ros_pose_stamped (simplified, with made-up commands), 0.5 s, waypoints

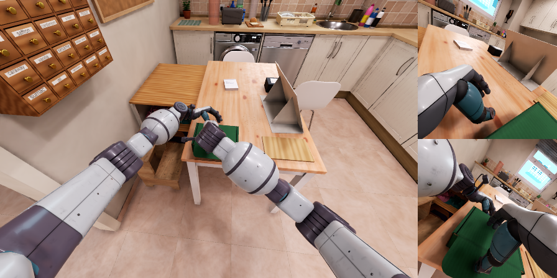R 723 38 841, 20 -1 -98, 98 -5 20, 102, tips 22 -4 153, 30 118 155, 6 118 154. L 924 3 780, -24 -77 -59, -96 30 0, 40, tips 21 -28 153, 30 -88 154, 6 -89 154. Base. Head 4 48. Camera 201 5 1425, 67 5 -74, 7 -100 0
right_pose: {position: {x: 0.7225, y: 0.0383, z: 0.8406}, orientation: {x: 0.722, y: 0.684, z: 0.071, w: 0.074}}
right_gripper: {position: 0.1020}
right_thumb: {thumb_x: 0.0218, thumb_y: -0.0044, thumb_z: 0.1531}
right_index: {index_x: 0.0297, index_y: 0.1180, index_z: 0.1548}
right_middle: {middle_x: 0.0060, middle_y: 0.1181, middle_z: 0.1543}
left_pose: {position: {x: 0.9240, y: 0.0027, z: 0.7802}, orientation: {x: 0.530, y: -0.718, z: 0.267, w: 0.364}}
left_gripper: {position: 0.0400}
left_thumb: {thumb_x: 0.0213, thumb_y: -0.0278, thumb_z: 0.1532}
left_index: {index_x: 0.0297, index_y: -0.0877, index_z: 0.1542}
left_middle: {middle_x: 0.0062, middle_y: -0.0887, middle_z: 0.1545}
base: {forward: 0.0000, left: 0.0000, turn_left: 0.000}
head: {pan: 0.071, tilt: 0.837}

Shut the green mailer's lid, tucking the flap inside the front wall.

right_pose: {position: {x: 0.7233, y: 0.0382, z: 0.8370}, orientation: {x: 0.722, y: 0.683, z: 0.074, w: 0.078}}
right_gripper: {position: 0.0987}
right_thumb: {thumb_x: 0.0217, thumb_y: -0.0009, thumb_z: 0.1538}
right_index: {index_x: 0.0297, index_y: 0.1178, index_z: 0.1545}
right_middle: {middle_x: 0.0060, middle_y: 0.1182, middle_z: 0.1544}
left_pose: {position: {x: 0.9201, y: 0.0004, z: 0.7793}, orientation: {x: 0.530, y: -0.717, z: 0.268, w: 0.365}}
left_gripper: {position: 0.0398}
left_thumb: {thumb_x: 0.0211, thumb_y: -0.0283, thumb_z: 0.1532}
left_index: {index_x: 0.0297, index_y: -0.0879, index_z: 0.1543}
left_middle: {middle_x: 0.0062, middle_y: -0.0888, middle_z: 0.1544}
head: {pan: 0.073, tilt: 0.836}
